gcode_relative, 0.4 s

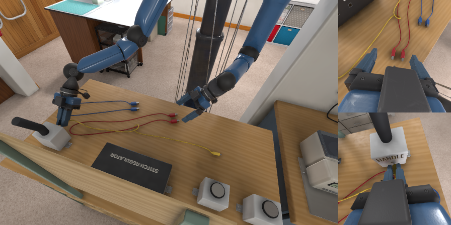R 619 -593 51, 71 -11 -69, -16 -99 0, 12. L 462 -93 84, 26 -67 -69, -93 -36 -1, 94. Base. Camera 940 -109 632, -64 -6 -77, -17 98 6

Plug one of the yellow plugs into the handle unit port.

T1 G91 G1 X-11.3 Y1.8 Z0.8 A0.0 B0.0 C0.0 S0.0
M100 (base) 0.7 -0.2 0.1
